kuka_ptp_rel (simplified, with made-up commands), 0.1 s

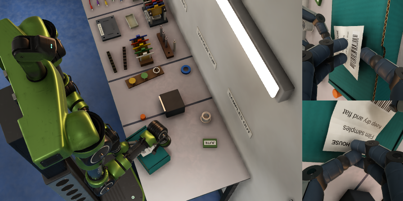R joints -16 -12 105 -11 -84 -109, 365 -95 940, -20 41 -89, -55 70 45, 0, tips 0 3 140, 12 6 145, -12 3 145. L joints -75 -14 103 -6 -75 72, 276 -106 958, 75 -19 -63, -65 -10 -75, 16, tips 0 18 146, 12 -15 147, -12 -14 147. Torso joints 825. Base. Camera 113 -737 2707, 18 43 -88, 88 -46 -5

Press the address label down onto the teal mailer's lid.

L: GRIP(16.2)
